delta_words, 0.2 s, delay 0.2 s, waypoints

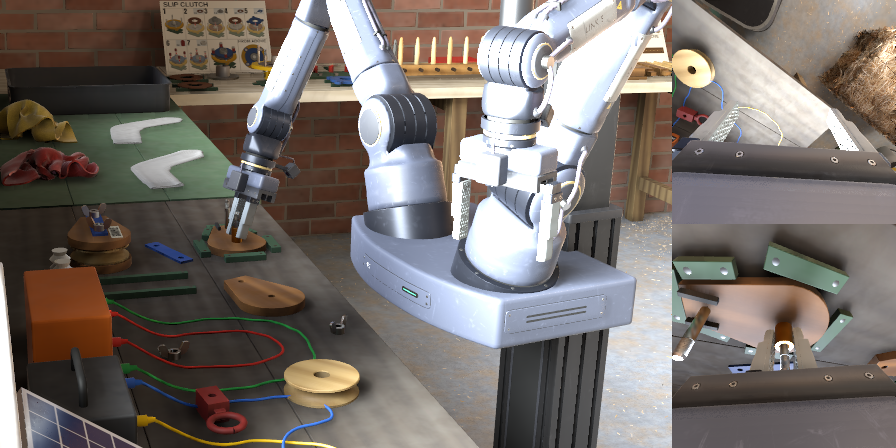R -174 657 2107, -26 94 -23, 67 0 -74, 21. L 216 409 1308, 0 100 0, 76 0 -65, 110. Base. Camera 695, 1 29 96, 100 -3 0

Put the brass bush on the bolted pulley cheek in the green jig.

R away 1 tipaway 1 open 17 L right 0 cw 1 B501500500
